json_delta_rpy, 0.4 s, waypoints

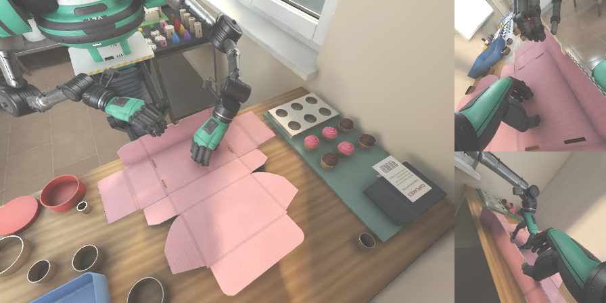R 409 25 938, 36 33 -87, 64 60 49, 33, tips 14 25 124, 21 74 125, 4 73 126, -12 74 122, -27 76 109. L 519 135 867, 2 -1 -100, -20 98 -1, 43, tips 15 -18 124, 21 -77 125, 4 -76 125, -12 -77 122, -27 -79 109. Base. Camera 883 3 1397, -51 29 -81, 50 87 0

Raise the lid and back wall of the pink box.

{"right": {"position": {"x": 11.0, "y": -41.0, "z": 40.0}, "rotation": {"roll": -5.0, "pitch": 5.1, "yaw": 4.2}, "grip": 0.39, "thumb": {"thumb_x": 0.9, "thumb_y": -4.6, "thumb_z": 1.0}, "index": {"index_x": 0.0, "index_y": -0.1, "index_z": 0.0}, "middle": {"middle_x": 0.0, "middle_y": -0.5, "middle_z": -0.3}, "ring": {"ring_x": 0.0, "ring_y": 0.2, "ring_z": 0.0}}, "left": {"position": {"x": -2.3, "y": 1.2, "z": -12.6}, "rotation": {"roll": -0.7, "pitch": 0.6, "yaw": 0.3}, "grip": 0.51, "thumb": {"thumb_x": 4.2, "thumb_y": 5.7, "thumb_z": 1.0}, "index": {"index_x": 0.0, "index_y": -0.1, "index_z": 0.0}, "middle": {"middle_x": -0.1, "middle_y": -0.5, "middle_z": -0.3}, "ring": {"ring_x": -0.6, "ring_y": -0.8, "ring_z": -0.1}, "little": {"little_x": 0.5, "little_y": -0.9, "little_z": -0.2}}, "base": {"forward": -0.4, "left": -0.1, "turn_left": 0.0}}
